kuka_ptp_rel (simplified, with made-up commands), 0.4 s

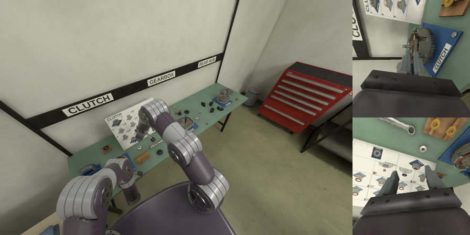R joints -15 51 8 92 -16 1 -9, 583 -48 170, 44 11 -89, -60 78 -20, 69. L joints -25 54 72 70 35 -88 99, 449 148 81, 95 19 -26, -26 -3 -97, 10. Torso joints 824. Base. Camera 15 -38 893, 61 -32 -72, -47 -88 0

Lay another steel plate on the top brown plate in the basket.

L: PTP_REL {A1 -0.84, A2 -3.42, A3 1.00, A4 2.92, A5 0.80, A6 -0.26, A7 0.48}
